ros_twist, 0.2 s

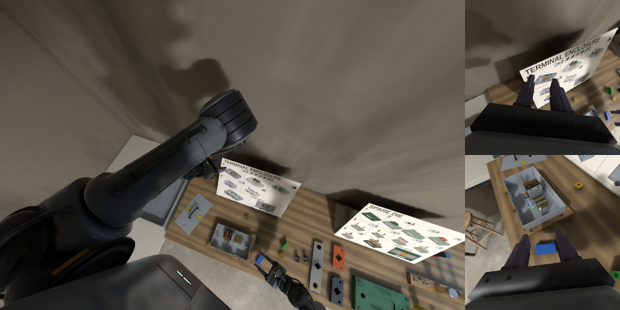R 167 -172 58, 4 77 -64, 100 -6 0, 51. L 396 231 337, 61 -25 -75, -36 -93 1, 32. Base. Camera 210 35 1018, 35 24 -90, 57 -82 0

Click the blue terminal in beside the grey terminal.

right_twist: {linear: {x: -0.002, y: -0.032, z: -0.013}, angular: {x: 0.02, y: -0.01, z: -0.04}}
right_gripper: {position: 0.051}
left_twist: {linear: {x: 0.000, y: 0.000, z: 0.000}, angular: {x: 0.00, y: 0.00, z: 0.00}}
left_gripper: {position: 0.032}
cmd_vel: {linear: {x: 0.000, y: 0.000}, angular: {z: 0.00}}
